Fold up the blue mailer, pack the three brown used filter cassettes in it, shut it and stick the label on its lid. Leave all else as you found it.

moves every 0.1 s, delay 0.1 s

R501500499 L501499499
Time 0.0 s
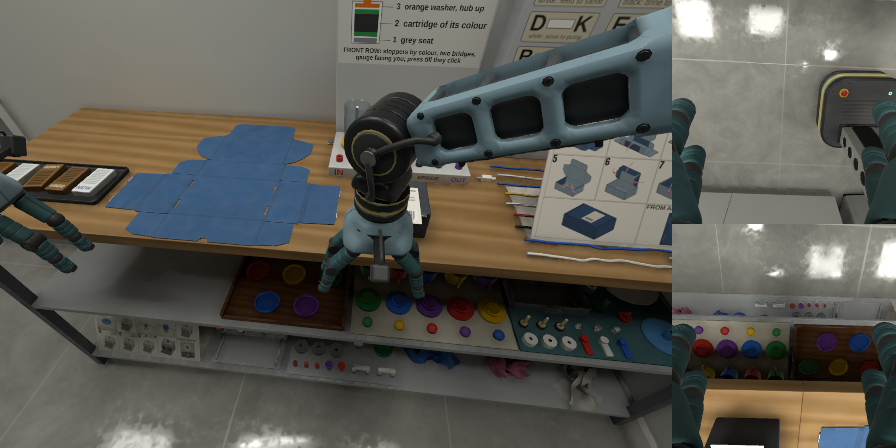C544 R515591317500600500400500505112t519434631i519566631m481566631r481434631e573504277 L400578316500600500600500495112t519566631i519434631m481434631r481566631e378548247

B501502500
B502509499
B505518499
B507527498
B510536498
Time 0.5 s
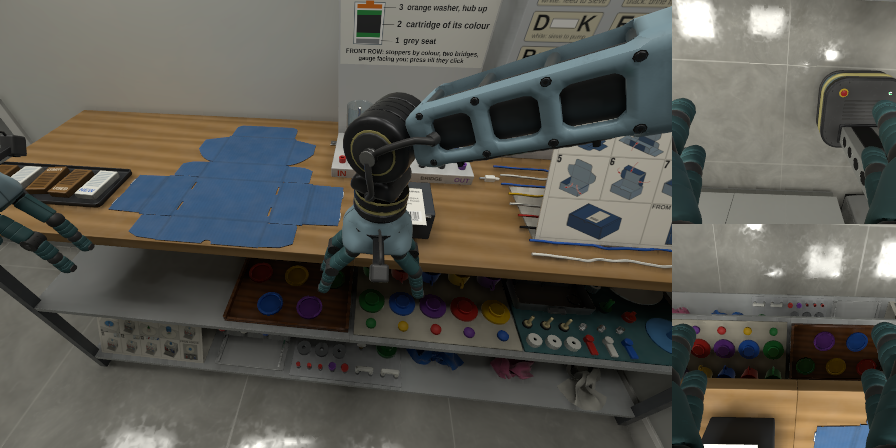C544 R515591317500600500400500505112t519434631i519566631m481566631r481434631e571504278 L399578317500600500600500495112t519566631i519434631m481434631r481566631e377548248

B512543497
R499499499 B514549497
B515554496
B516559496
B516561496
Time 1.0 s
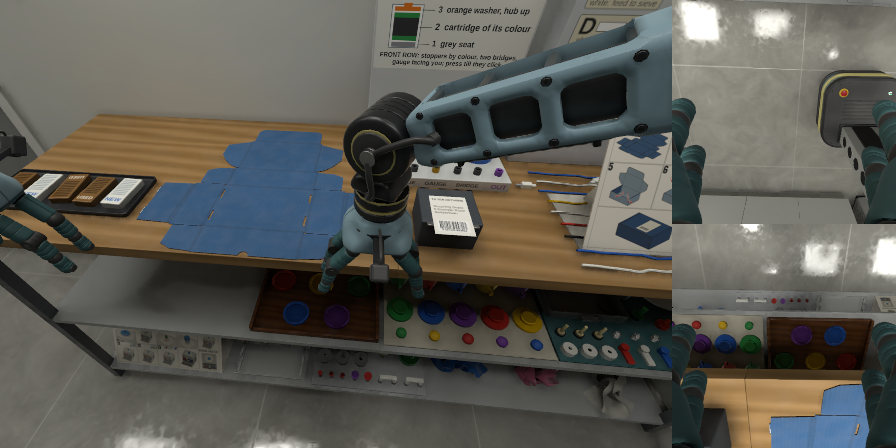C544 R515591317500600500400500505112t519434631i519566631m481566631r481434631e572504278 L399578316500600500600500495112t519566631i519434631m481434631r481566631e378548247

B517562496
B517562496
B516561496
B515558496
B515553496
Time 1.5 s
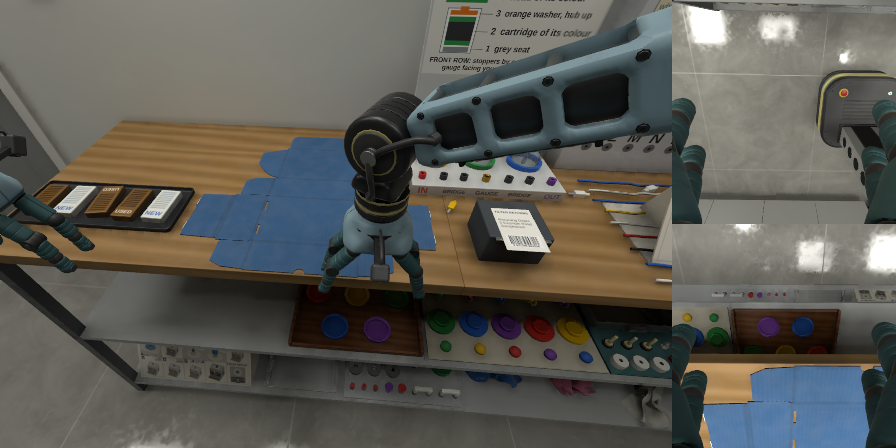C544 R515591317500600500400500505112t519434631i519566631m481566631r481434631e573504277 L400578316500600500600500495112t519566631i519434631m481434631r481566631e378548247

B513547497
B511541498
B509534498
B507525498
B505516499
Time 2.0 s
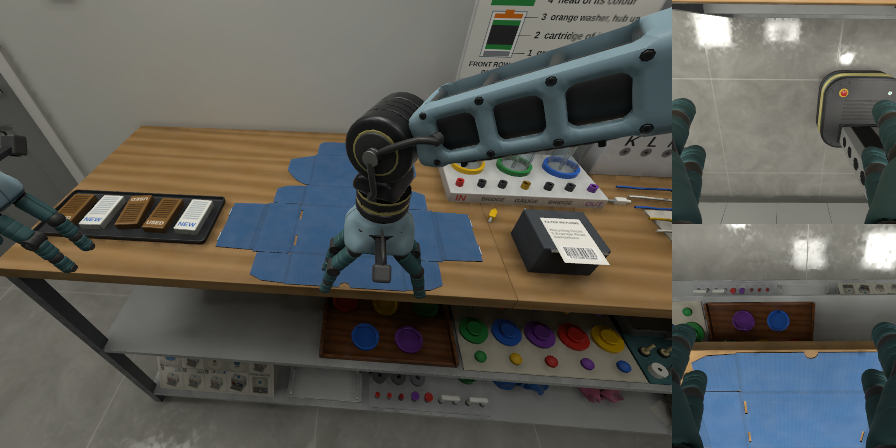C544 R516591317500600500400500505112t519434631i519566631m481566631r481434631e575504277 L400578316500600500600500495112t519566631i519434631m481434631r481566631e380548247

hold
hold
hold
hold
hold
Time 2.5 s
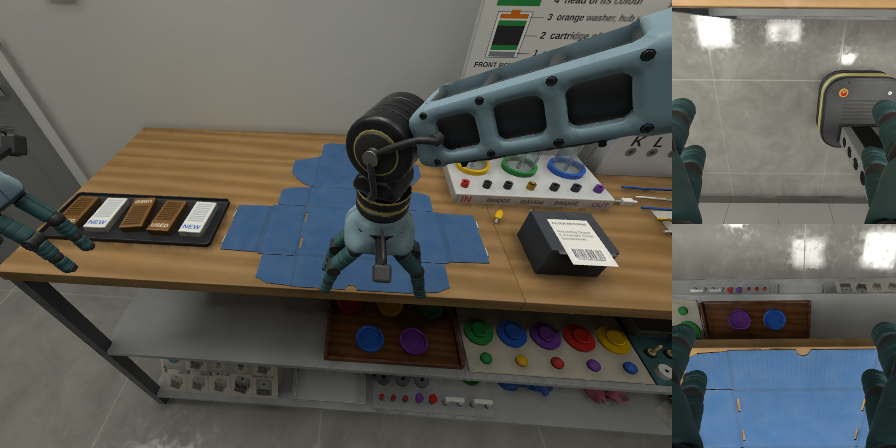C544 R515591317500600500400500505112t519434631i519566631m481566631r481434631e573504277 L400578316500600500600500495112t519566631i519434631m481434631r481566631e377548248

hold
hold
hold
hold
hold
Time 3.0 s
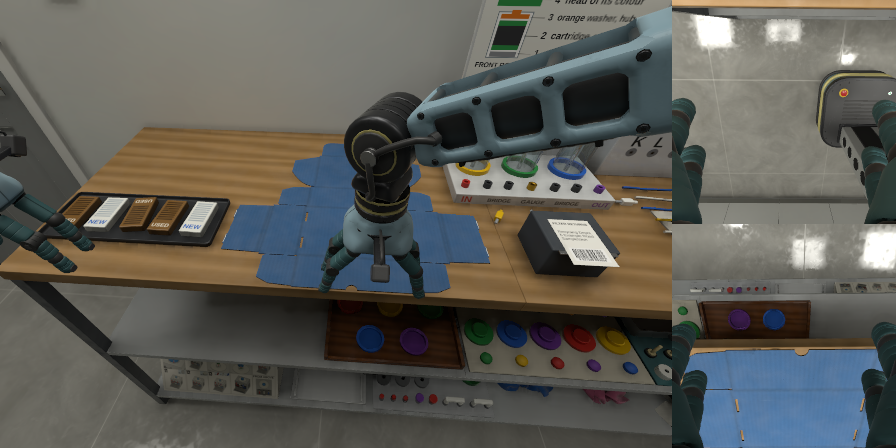C544 R515591317500600500400500505112t519434631i519566631m481566631r481434631e573504277 L400578316500600500600500495112t519566631i519434631m481434631r481566631e378548247

hold
hold
L501499500501501500500
L502499503502504501500
L503500508504508502500
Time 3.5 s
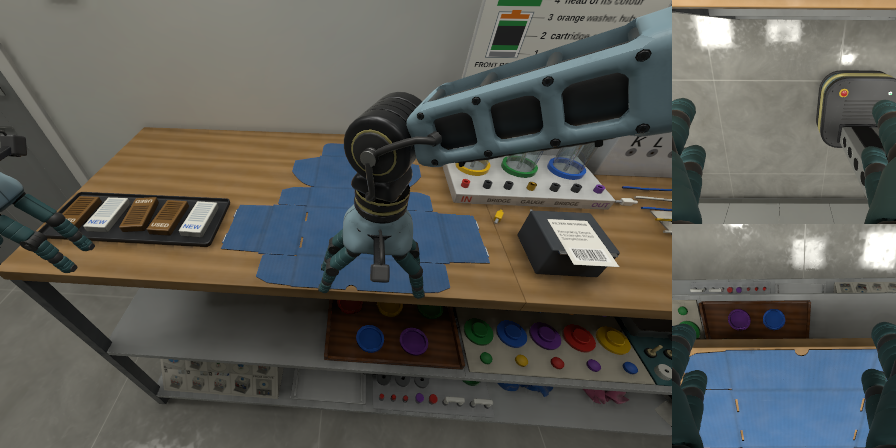C544 R515591317500600500400500505112t519434631i519566631m481566631r481434631e573504277 L400578316500600500600500494112t519566631i519434631m481434631r481566631e378548247

L504501514506514504500
L505501520509520506500
L507500526511527509500
L509499532514534512500
L512497538516541515500
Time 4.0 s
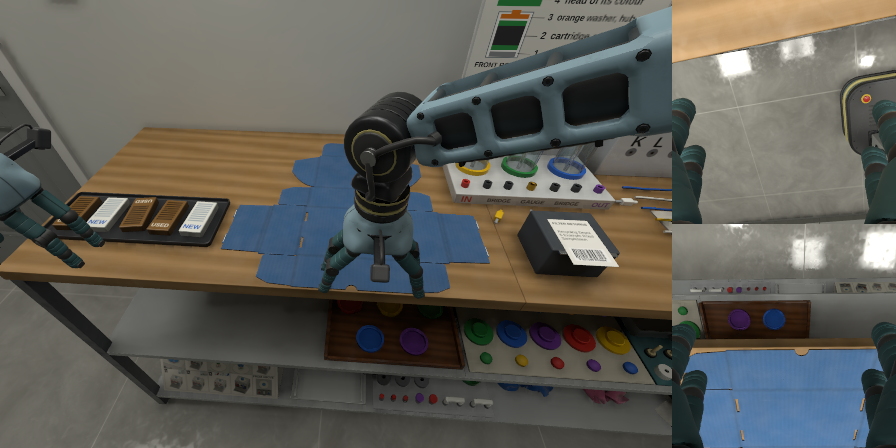C544 R515591317500600500400500505112t519434631i519566631m481566631r481434631e573504277 L401579324494599511595509471112t519566631i519434631m481434631r481566631e379547249

L515495544517547519500
L519492548518553524500e505489513
L524488552519559530500e506488515
L530483555521565537500e507486515
L538476558523570544500e508486516
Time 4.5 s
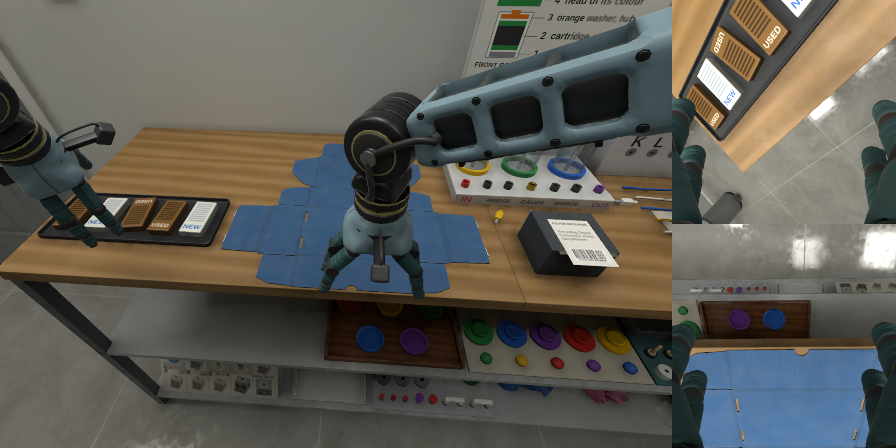C544 R515591317500600500400500505112t519434631i519566631m481566631r481434631e573504277 L407576344483590541548544424112t519566631i519434631m481434631r481566631e380544255

L548467561526574553500e508486516
L562454564533578564500e511486520
L577440563543578572500
L591429552551573573500
L598426534556565567500
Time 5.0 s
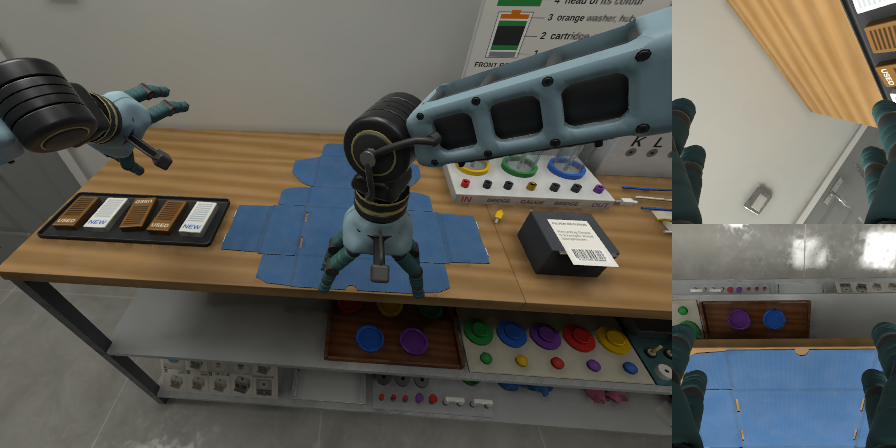C544 R515591317500600500400500505112t519434631i519566631m481566631r481434631e573504277 L432556373497542591420553473112t519566631i519434631m481434631r481566631e385537264

L601433513556559560500
L600449492553555554500
L597471475548553553500
L591498463544551556500
L580523456540548559500
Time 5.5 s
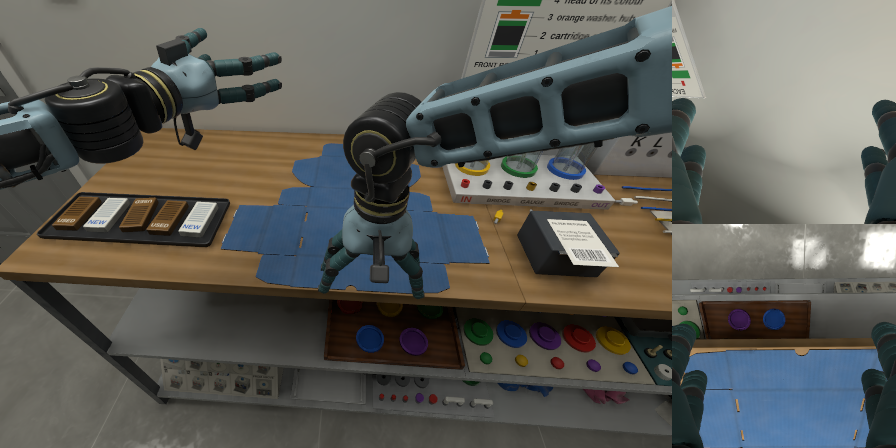C544 R515591317500600500400500505112t519434631i519566631m481566631r481434631e572504277 L472537373556498583421469553112t519566631i519434631m481434631r481566631e389537271

L566545454537544563500e511502516
L549562457534540565500e511501515
L529574466531535567500e511502515
L510579476530530567500e512501515
L493576488528525566500e512502515
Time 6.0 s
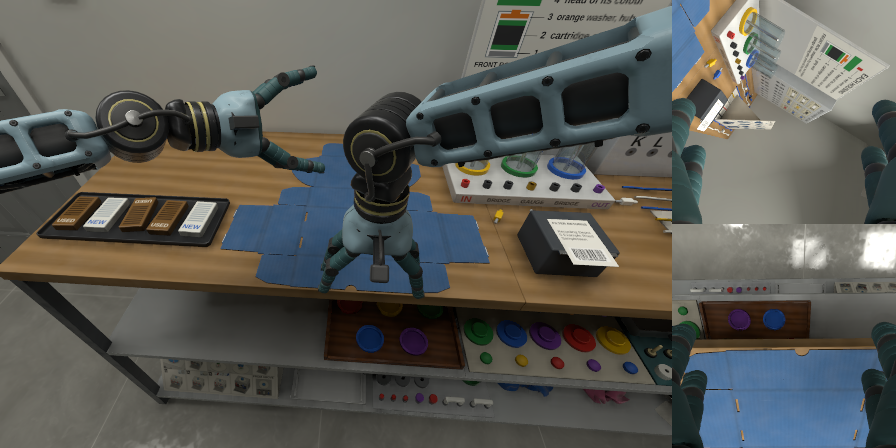C544 R515591317500600500400500505112t519434631i519566631m481566631r481434631e572504277 L491557358582528550501412547112t519566631i519434631m481434631r481566631e392537276

L479567499527520564500e512500514
L468556509526516560500e512499513
L461544516524512556500e512498512
L459531521522509552500e511498511
L459519523521506547500e511498510
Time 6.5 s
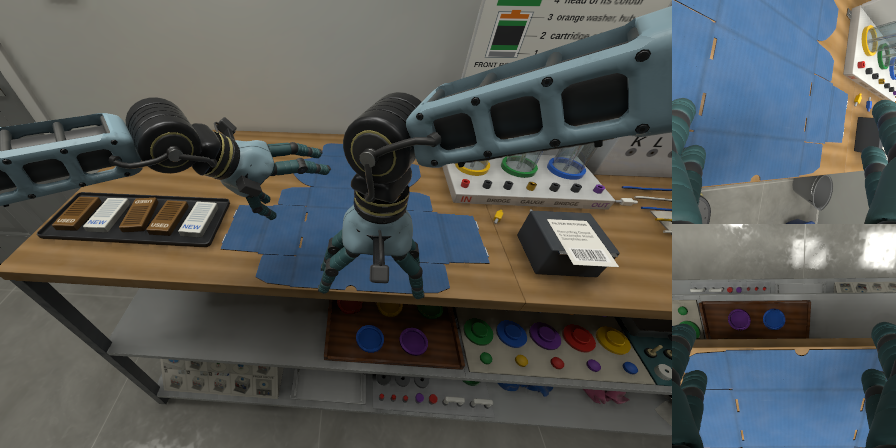C544 R515591317500600500400500505112t519434631i519566631m481566631r481434631e572504277 L481583359551570549578438508112t519566631i519434631m481434631r481566631e396538280

L462509524519503541500e510498509
L466501522517501535500e509499508
L471496519515500530500e508498507
L477493515513500524500e507498506
L483493511510500518500e504500504
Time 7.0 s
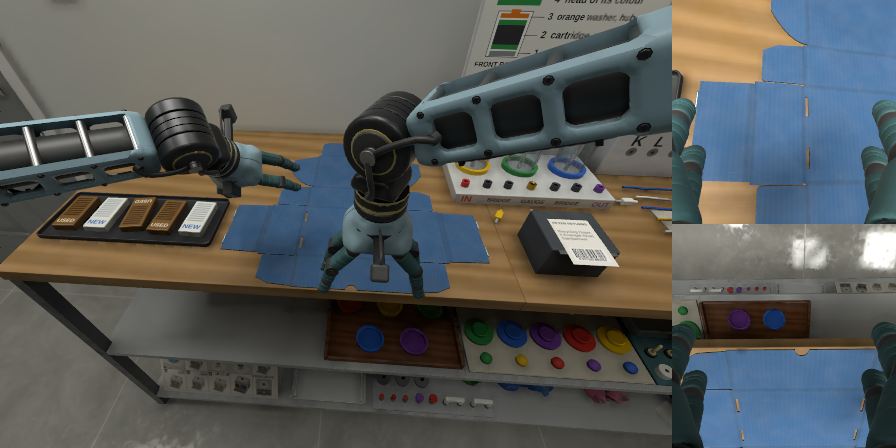C544 R515591317500600500400500505112t519434631i519566631m481566631r481434631e572504277 L465586368514575565599486495112t519566631i519434631m481434631r481566631e399537284

L489494507507500512500
hold
L498498501
hold
hold
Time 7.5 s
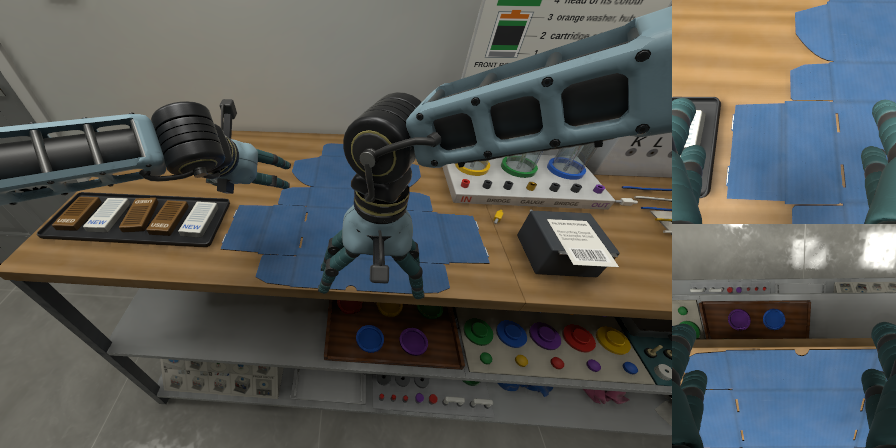C544 R515591317500600500400500505112t519434631i519566631m481566631r481434631e572504277 L461585371504571571600500494112t519566631i519434631m481434631r481566631e400537284

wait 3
L502498498
hold
hold
L501499498
hold
hold
R510501512500486493500t500502500i500498500m500498500r500502500 L500501502t500498500i500502500m500502500r500498500
R519502525499473487500t500512500i500488500m500488500r500512500 L499504507t500488500i500512500m500512500r500488500
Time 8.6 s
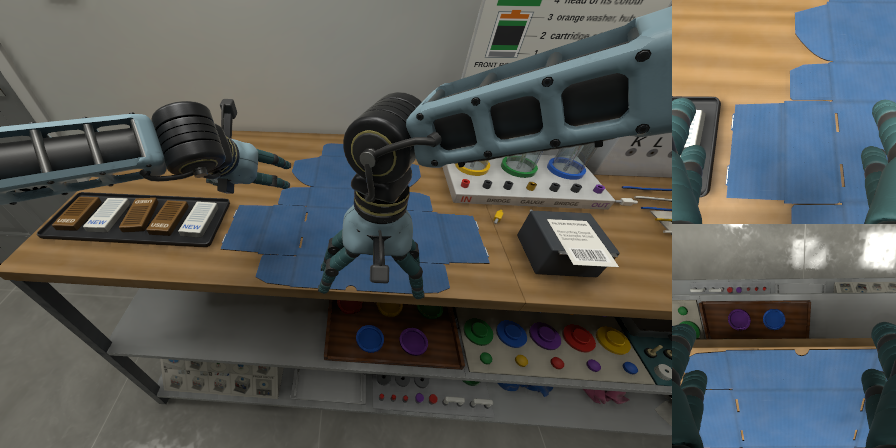C544 R515591317500600500400500505112t519434631i519566631m481566631r481434631e572504277 L461585371504571571600500494112t519566631i519434631m481434631r481566631e400537284

R527503536499461481500 L498507511t500488500i500512500m500512500r500488500
R530504541498456478500t500511500i500489500m500489500r500511500 L497509515t500489500i500511500m500511500r500489500
R531504542499454477500t500511499i500490499m500490499r500510499e486521518 L497509517t500489500i500511500m500511500r500489500
R532503542499453476500t500511500i500489500m500489500r500511500e490522517 L496510518t500489500i500511500m500511500r500489500
R533503542499453476500t500511500i500489500m500489500r500511500e497523516 L496511519t500489500i500511500m500511500r500489500
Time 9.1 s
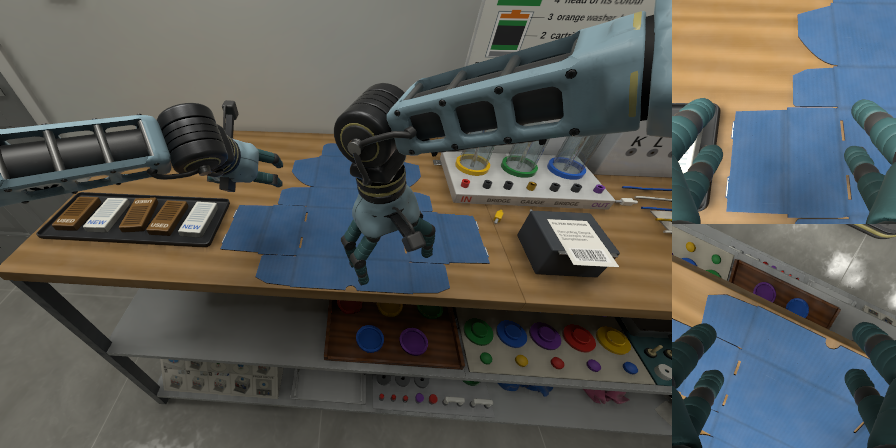C544 R524592330522597504411522459086t519450631i519552631m481552631r481448631e568510283 L460587376504571570600500494086t519550631i519448631m481448631r481552631e401538286

R534503542499453476500t500512500i500488500m500488500r500512500e500521514 L496512521t500489500i500511500m500511500r500489500
R533504542499453476500t500512500i500489500m500489500r500511500e506521512 L496514522t500489500i500511500m500511500r500489500
R533504542500452476500t500511500i500489500m500489500r500511500e509517509 L496515522t500489500i500511500m500511500r500489500
R533504542500452476500t500505500i500490500m500490500r500510500e516518508 L496515521501499500500t500495500i500511500m500511500r500489500
R534505542500452476500t500504500i500495500m500495500r500505500e523520507 L496516520t500495500i500505500m500505500r500495500
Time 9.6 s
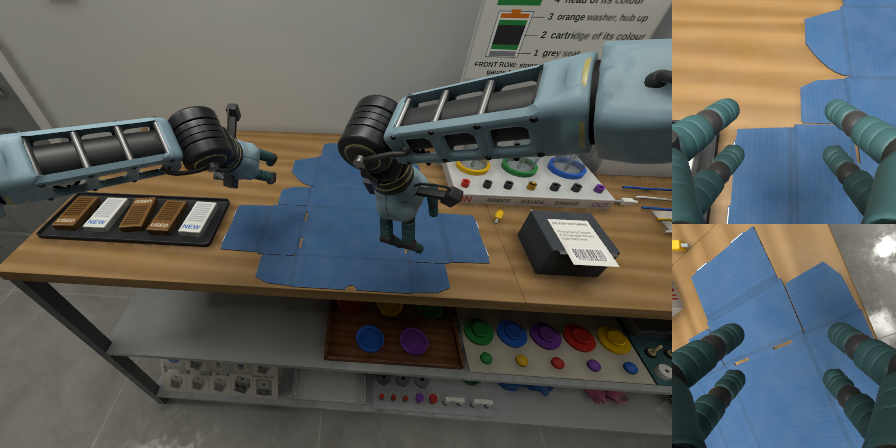C544 R537594348543587524464541416051t519468631i519535631m481535631r481465631e568518288 L458593384504571570600500494052t519533631i519464632m481464632r481535632e405541289

R534507542499452476500e528521506 L496516519t500498499m500502499r500498499
R535510542499452476500t500507498i500493498m500493498r500507498e533523504 L497518519t500493498i500507498m500507498r500493498
R535514542500452476500t500501500i500499500m500499500r500501500e538528502 L497519518t500499500i500502500m500502500r500498500
R535517541500452477500i500499500m500499500r500501500e543534500 L497520517r500499500
R535520541500452477500e544538497 L497518516
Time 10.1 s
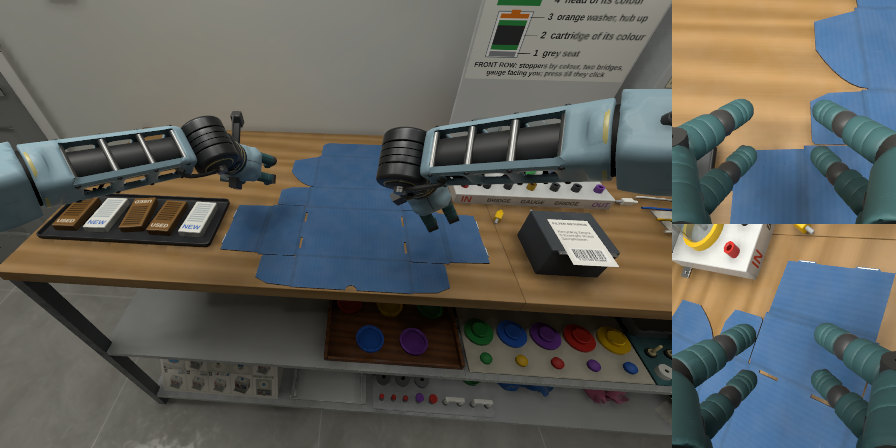C544 R550597366544573553535540415037t519474630i519527631m481527631r481473631e579526290 L456600393504571571600500495037t519526630i519473631m481473631r481527631e410545293

R536521541500452477500e540533494 L497517514
R536521542500452476500e536533492 L498516512
R536521542500452476500e530529491 L497514510
R535521540499454477500e524529492 L498512509
R532519536500458480500e516528496 L498510507
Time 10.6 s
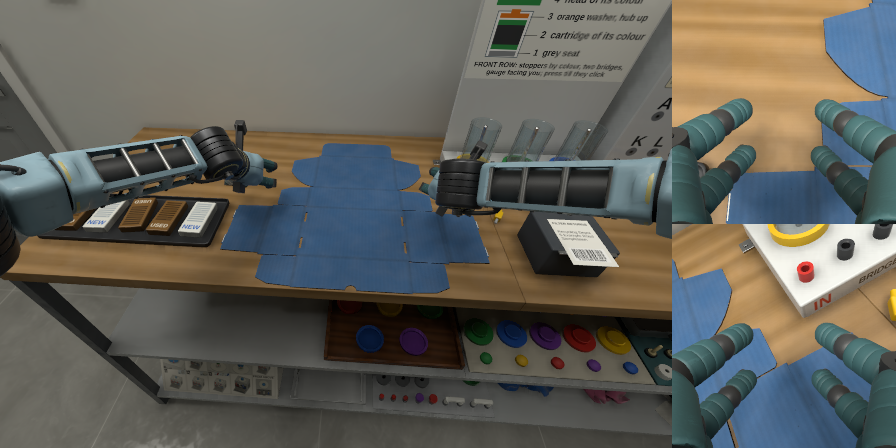C544 R563605384523563574588518457040t519472631i519528631m481528631r481472631e594538288 L455607399504571571600500495040t519528631i519471632m481472631r481528631e414549296

R523513525500470486500e509519497
R513506513501483492500e504512499
hold
L499499499
hold
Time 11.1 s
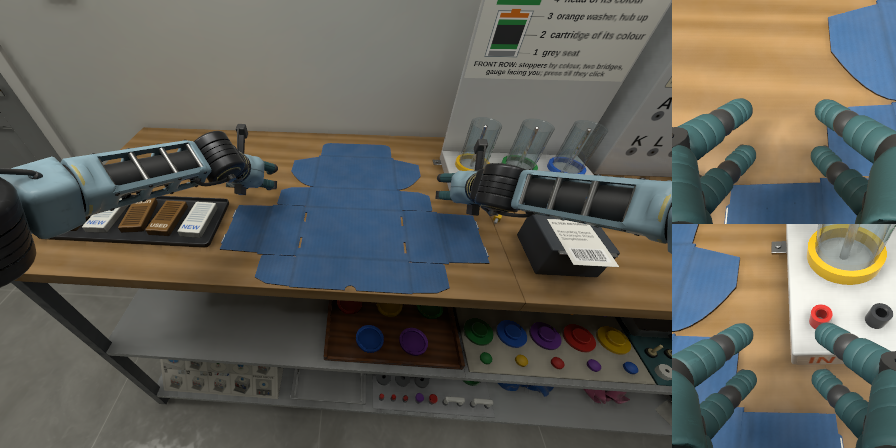C544 R571610394505561579600500494040t519472631i519528631m481528631r481472631e599545287 L454610401504571571600500495040t519528631i519471632m481472631r481528631e416550297

hold
hold
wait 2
R500498497 L499499498
hold
hold
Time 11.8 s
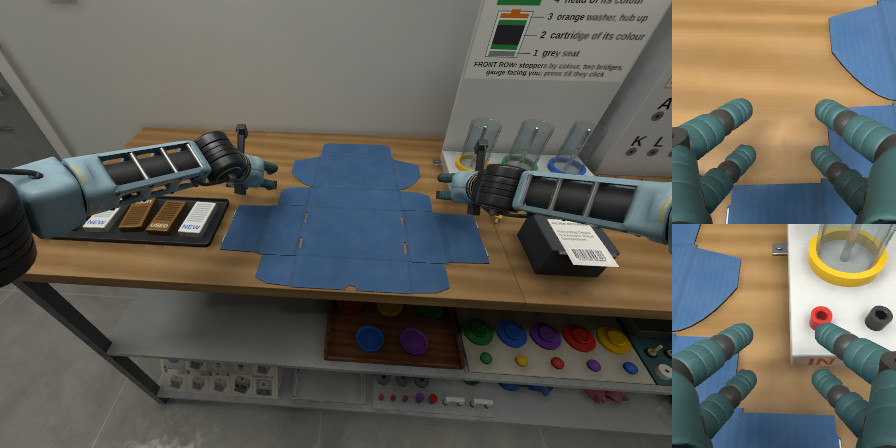C544 R571610394505560579600500494040t519472631i519528631m481528631r481472631e599545287 L454610401504571571600500495040t519528631i519471632m481472631r481528631e416550297

hold
hold
R499512496 L499512496
R499524493 L499524493
R499530493 L499530493
R499527495 L499527495
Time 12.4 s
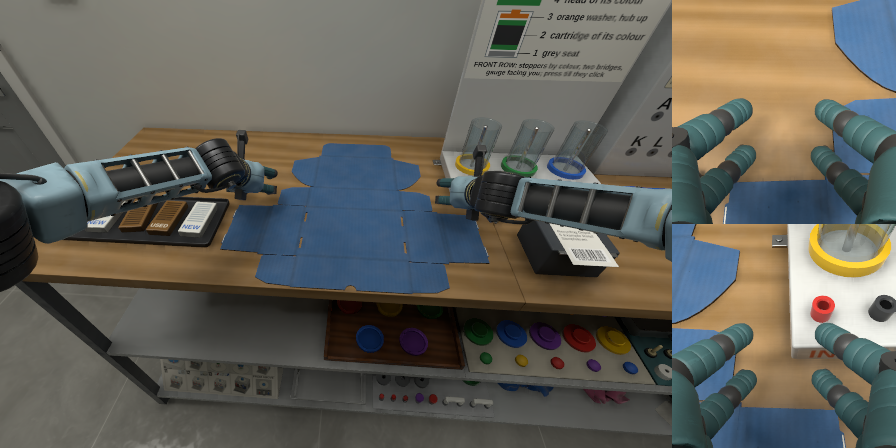C544 R571614393505561579600500494040t519472631i519528631m481528631r481472631e599547287 L454614400504570571600500495040t519528631i519471632m481472631r481528631e416552297

R499517497 L500517497
hold
R500504498
hold
hold
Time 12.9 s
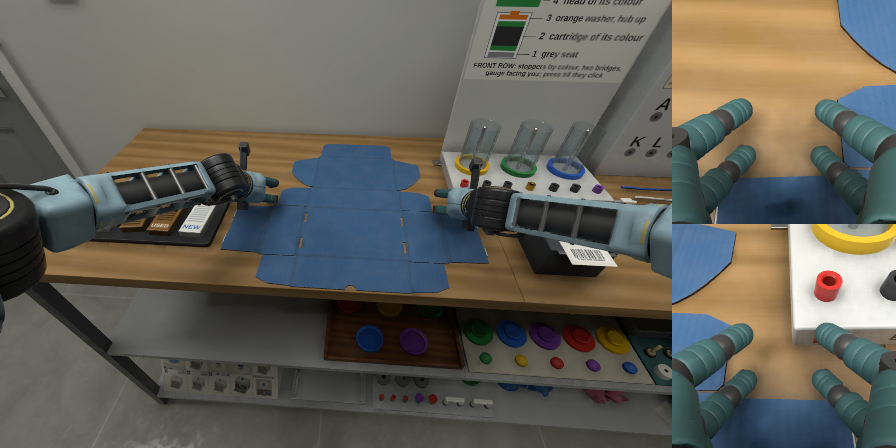C544 R571619393505560580600500494040t519472631i519528631m481528631r481472631e599551288 L454619400503570571600500495040t519528631i519471632m481472631r481528631e416555298

R499502493 L499503492498500500500m500501500
R499500486497500500500 L499501484
R498499474493500501500 L498500473495500500500
R498499465488500501500e517489487 L498500464492500500500r500501501
R497500459485499501500 L497501458490499500500
R497500456483499501500 L496501455489500501500
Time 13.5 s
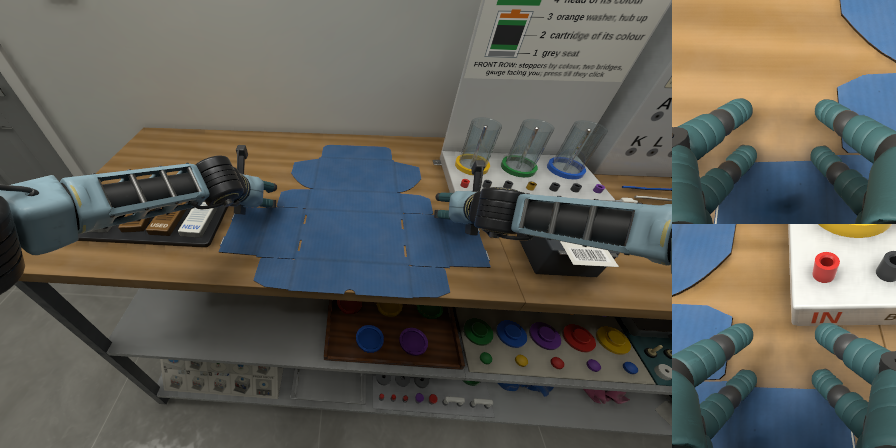C544 R571619386504564576600500494040t519472631i519528631m481528631r481472631e603549285 L454619393503573569600500495040t519528631i519471632m481472631r481528631e412553295

R497500456482499501500 L496501454488500501500
R497501456481500501500 L496501455487500501500
R496501458481500501500 L497502456487500501500e487490490
R497501461482500501500e506488492 L497502459488500501500
R497501471487500501500 L498501470491500501500
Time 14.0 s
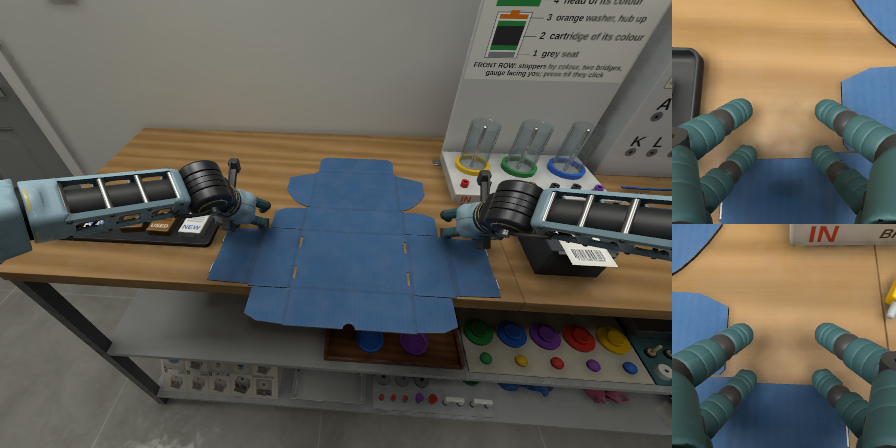C544 R570619368503582558600500495040t519472631i519528631m481528631r481472631e609543279 L453619375503583556600500495040t519528631i519471632m481472631r481528631e402548289

R499501483492500501500 L499501482m500499500
hold
hold
L500501498
Lr500500499
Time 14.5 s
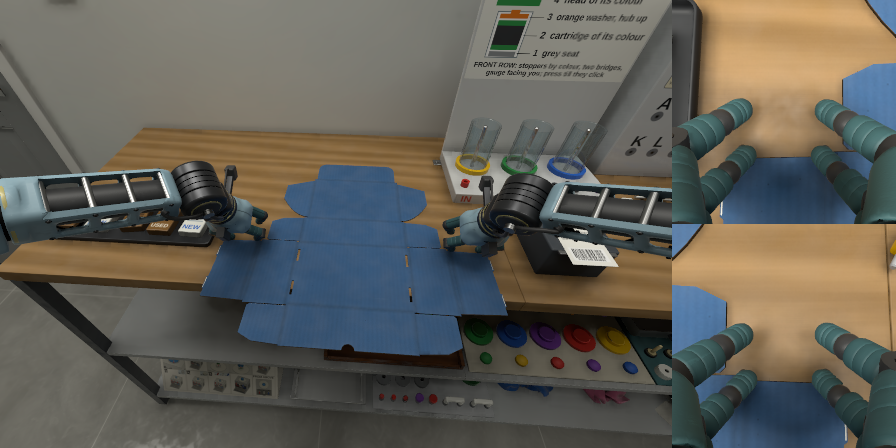C544 R569619362503587550600500495040t519472631i519528631m481528631r481472631e610541278 L452619369502586551600500496040t519528631i519471632m481472631r481528631e401547288

R500495502499500500500 L501492499498501501500
R501486508498500501500 L503476501497501501500
R497480511496498506500 L512465493496501500500
R491480509494494515500 L526467474494500500500
R485483506494489524500 L540476455494500500500
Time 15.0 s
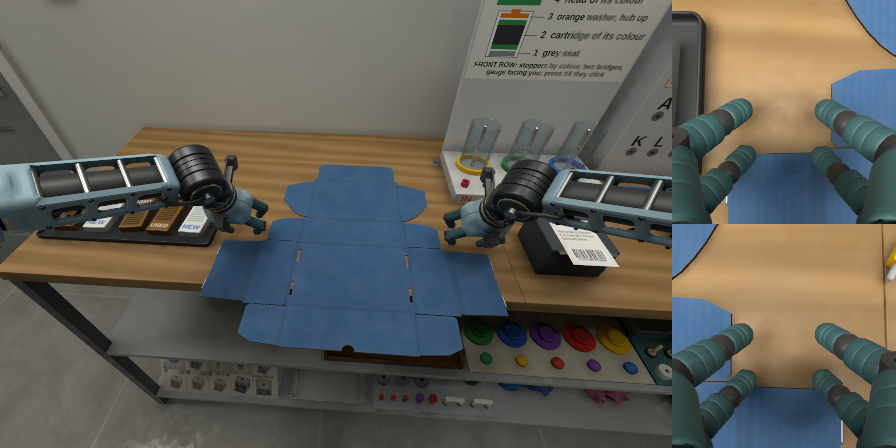C544 R569616364500588547600503496040t519472631i519528631m481528631r481472631e609541278 L454613368502588548600500495040t519528631i519471632m481472631r481528631e402545288

R482487503495487530500 L548485443494500501500r500500501
R480489503495486533500 L552491439494500501500
R479491503495486534500 L553494437493500501500
R483492503496488529500 L552497437493500501500
R489494501 L552497436493500501500
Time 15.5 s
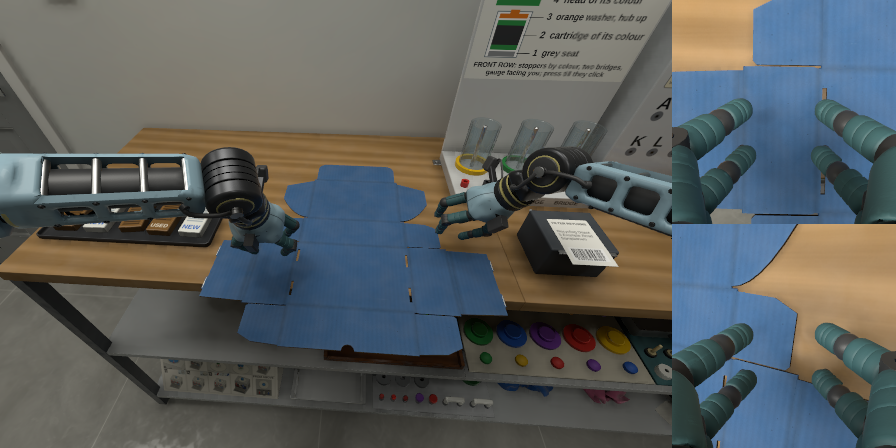C544 R560611366457584534590542510040t519472631i519528631m481528631r481472631e612548277 L473607347502591540600500495040t519528631i519471632m481472631r481528631e405540290

R494496500500496510500 L545507447494500500500e532496517
R498498499 L534523466e529504516
L522535485
L511536499
L504531505499501500500
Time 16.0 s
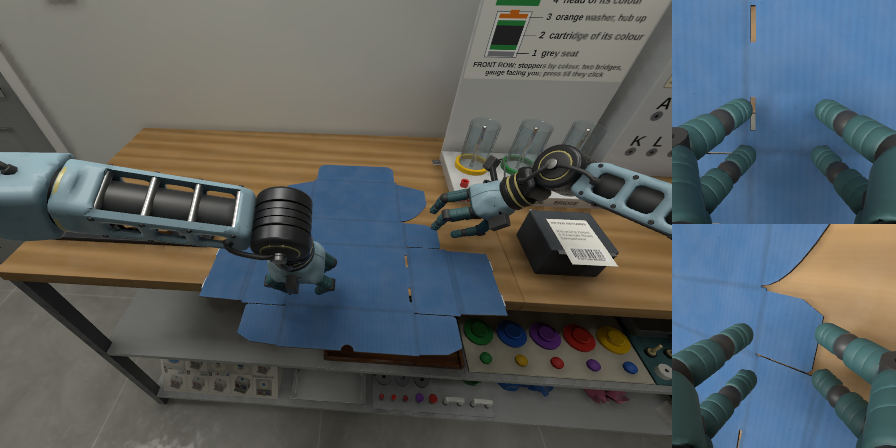C544 R558610366445578531584553514040t519472631i519528631m481528631r481472631e611553277 L488614332501594535600501495040t519528631i519471632m481472631r481528631e415540296

L501524506
L500517504
L499511503
Lr500501500
L499505502
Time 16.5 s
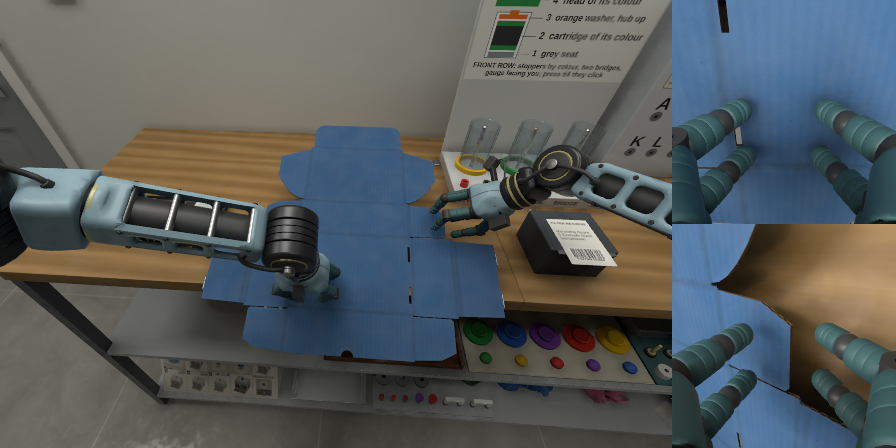C544 R558610366445578531584553514040t519472631i519528631m481528631r481472631e612553278 L489621334502594534600500494040t519528631i519471631m481472631r481527631e418544299

Li500501499
hold
Lt500501500
Lm500501500r500502501
R499500501
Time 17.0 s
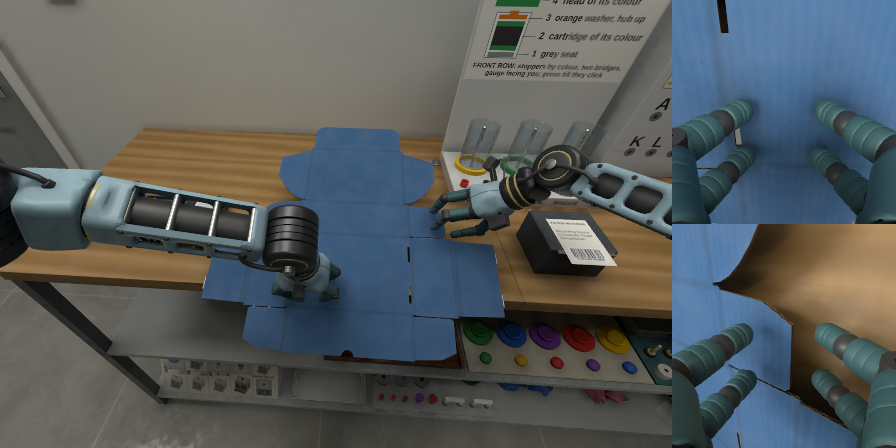C544 R558610367445578531584553514040t519472631i519528631m481528631r481472631e611553278 L490621334502594534600500494039t519527631i519472631m481471631r481527630e418545299

hold
R499501502
Lm500501501r500503501
hold
hold
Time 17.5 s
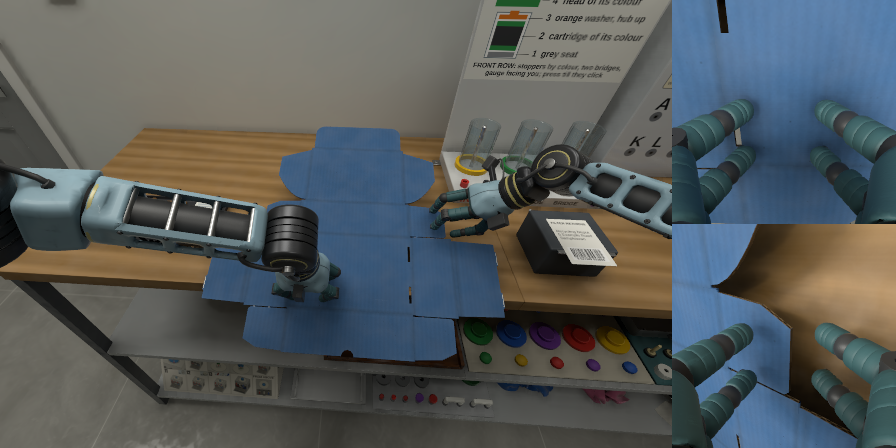C544 R558610367445578531584553514040t519472631i519528631m481528631r481472631e611553279 L490621334502594534600500494039t519528631i519472631m481472631r481527631e418545299

Lt500502501m500501501
R497499500
R486499500500500499500 Lr500503502
R474495500
R468483496500502496500
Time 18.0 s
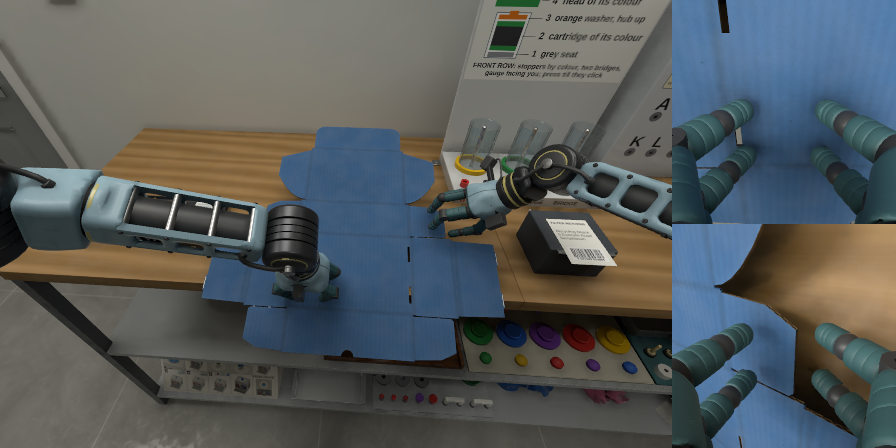C544 R556610367446578531584553514040t519472631i519528631m481528631r481472631e611553279 L489621334501594534600501494039t519528631i519472631m481472631r481527631e418544299

R467469492500503492500 Lr500504501
R465462489499504489500
R460463489499504487500e482461510
R452474494499505487500e470464518
R447486499499505487500i500498500m500499500
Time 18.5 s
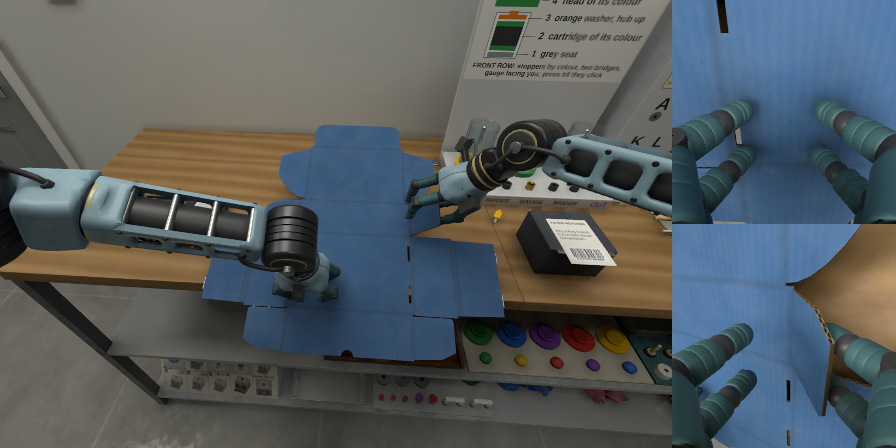C544 R542599364457584533590542510041t519472631i519529631m481529631r481472631e607544282 L489621334502594534600500494039t519528631i519472631m481472631r481527631e418544299

R447502505499505487500 Lr500505500
R450514509499505488500 Lm500501500
R460524512499504489500m500498500 Lm500501500
R470528512500503491500 Lt500502500
R483522509 Lr500504501
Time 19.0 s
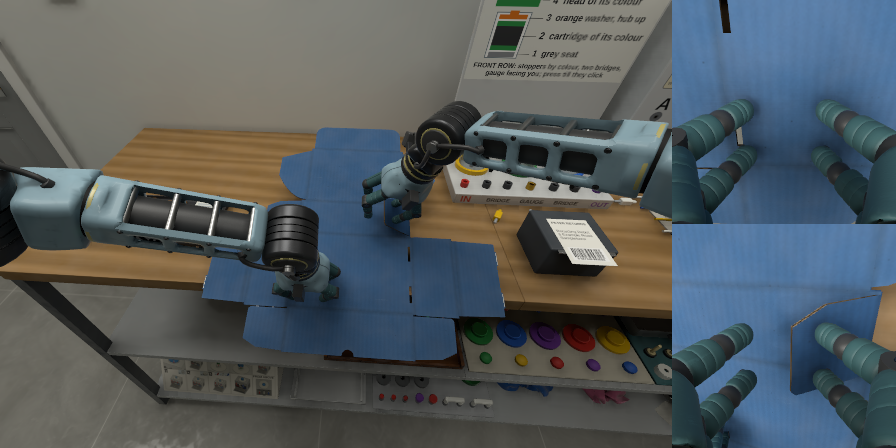C544 R523602367475591534597525503039t519472631i519528631m481529631r481472631e586536293 L490621334501594534600501494040t519529631i519472631m481473631r481528631e419544299

R492514505m500498499
Ri500501500m500498499
R500502501500500500500
hold
Lt500500501m500500501
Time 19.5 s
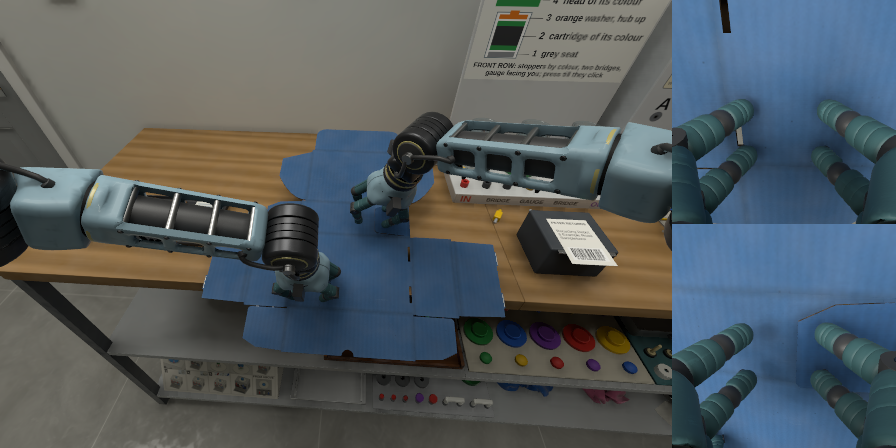C544 R520606368478591534597523503040t519472631i519528631m481527630r481472631e583538294 L490621334501594534600501494041t519529631i519472631m481473631r481528631e419544299

Lt500500501
R506493498499500502500m500500501 L500505503497500500500t500499500m500499501
R516480494497499506500 L500505504490499501500r500504502
R528467492493498509500 L500505505483499502500
R538460493488497512500 L500505506479499502500
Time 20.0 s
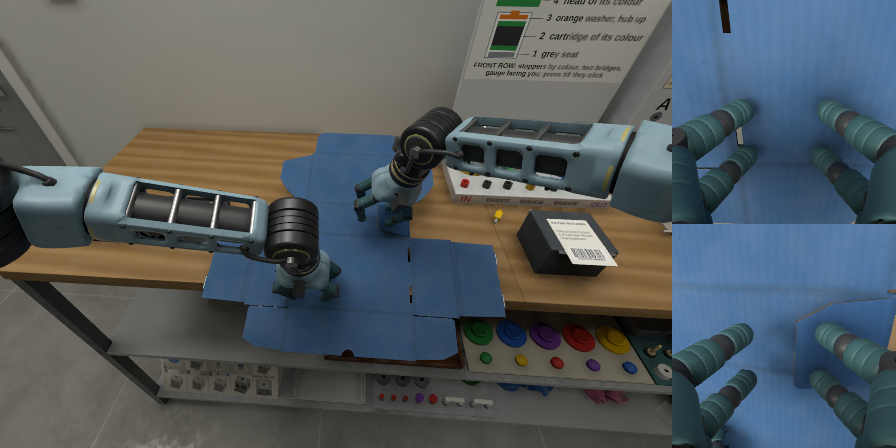C544 R523602367475591533597526503040t519472631i519528631m481527631r481472631e585537293 L490621334501596528600500494040t519529631i519472631m481473631r481528631e419545299

R541467483485497513500m500501500 L500505506477500502500m500499500
R540483463485497514500 L499505506477500502500t500499500r500504501
R536500443486497513500e555508464 L500505504481500502500
R533512429488498513500e559511455 L500505502488499501500m500499500
R531519422489498512500e557514448
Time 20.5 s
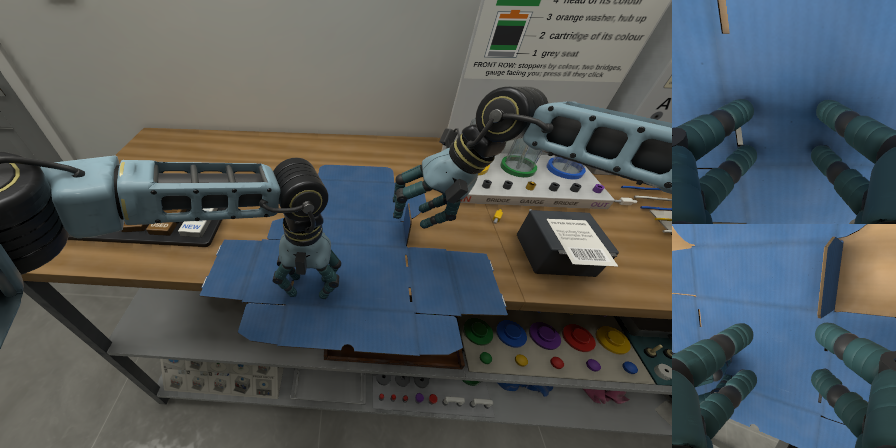C544 R538594354458590515591542500040t519472631i519528631m481528631r481472631e602538284 L490621335500600498600500494040t518528631i519472630m481472631r481529632e424548301

R529522419490498512500e553519443 L499505500498499501500t500499500i500500501r500501500
R528529422491498511500e546523441 Lr500498499
R528538427493499509500e538523441 Lt501500501r500497499
R526548436 L498506499499500501500
R522555448 Li500501501
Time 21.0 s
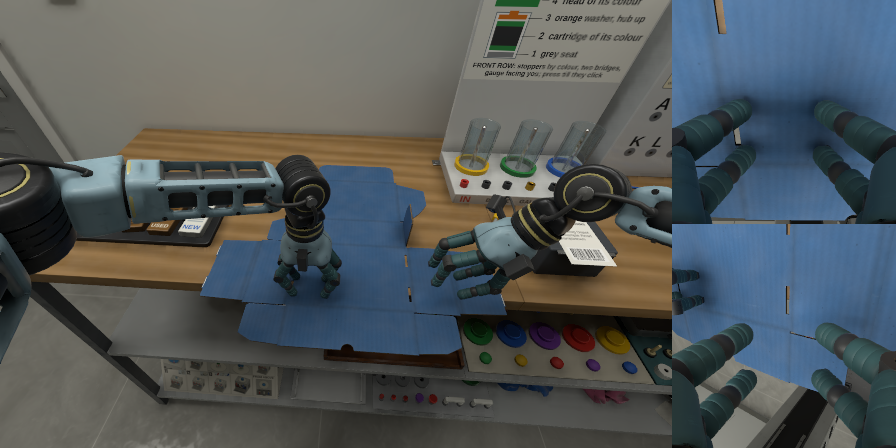C544 R550605324446584506584555496040t519472631i519528631m481528631r481472631e623546263 L490621336500600496600500494040t518527631i519471631m481472631r481529631e425548302

R509553463498499501500
R491542480
R477520492498499498500
R470492499499500495500 Li500502501
R466471502499500491500 Lt500501501
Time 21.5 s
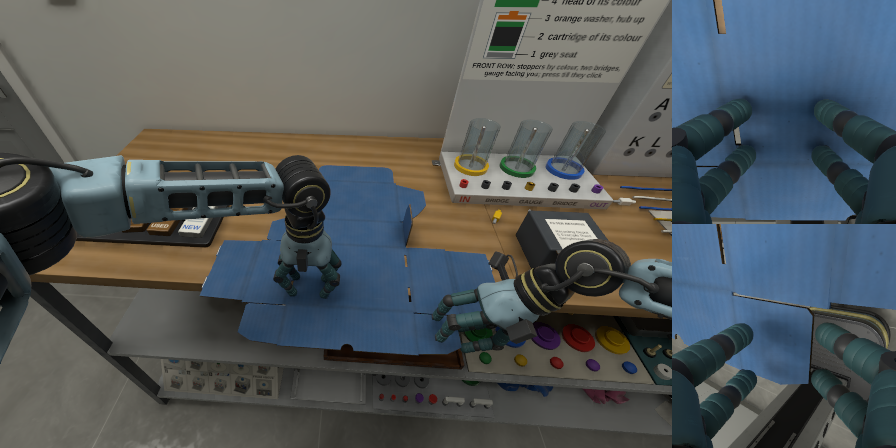C544 R550622313445583503583555495040t519472631i519529631m481528631r481472631e627552255 L490621336500600496600500494040t519527631i519471631m481472631r481528631e425548302

R462460503499500488500i500499500e483474532
R455464503499500486500
R448474503499500485500
R444489504499500485500m500498500
R444506504499500486500 Lt500501500
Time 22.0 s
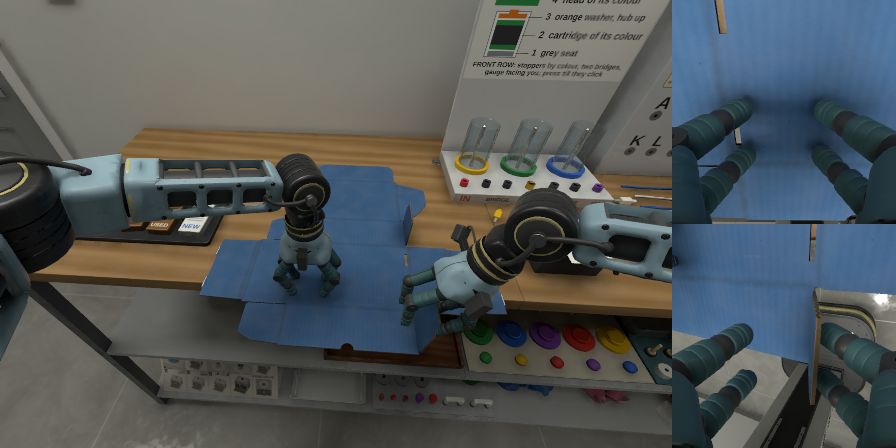C544 R532608314462593502592538495041t519472631i519529631m481529631r481472631e615540273 L490620336499600496600500494040t519528631i519472631m481472631r481528631e425548302

R451520503499500488500i500498499 Li500502500
R461530502500500489500m500498499
R474528501500500492500i500498499 Lt501501501
R486519501
hold
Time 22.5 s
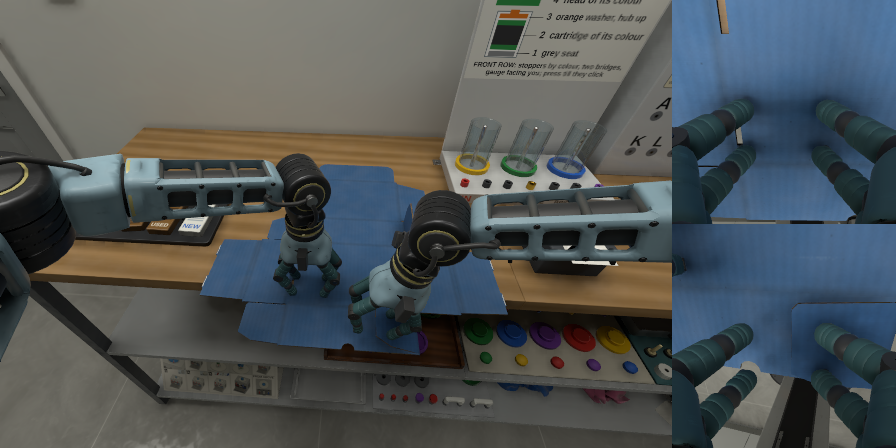C544 R518617314476597501597524494039t519472631i519528631m481527631r481472631e600539286 L490620335499600496600500494040t519529631i519473631m481472631r481528631e425548301

Rm500501500
Ri500499501
R499502500
R501500500 Li500501500
R509487500500500504500
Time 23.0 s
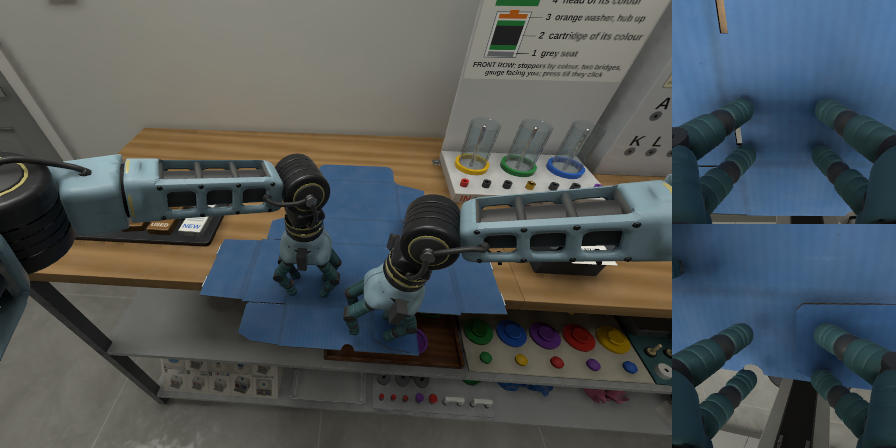C544 R517618315477597502597523494039t519472631i519528630m481528631r481472631e597539288 L490620336500600496600500494040t519528631i519472631m481472631r481528631e425548302

R519471499500500508500e530493477
R531453498501500511500
R541445498501500512500i500501501
R555455500501499513500 Li500500501
R568472504500499515500i500501500 L499506500t500500501
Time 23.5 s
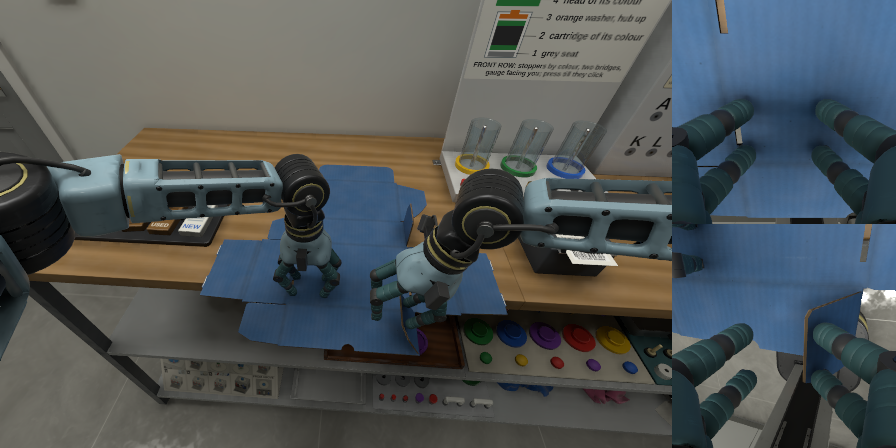C544 R529602315464593503593536494039t519472631i519527632m481528631r481472631e613537274 L490621336500600496600500494040t519528631i519472631m481472631r481528631e425548302

R579492507500499517500
R584507509500500517500
R585519509501500516500 Lt500501500
R583529509501500512500
R578539507501500508500e509515471
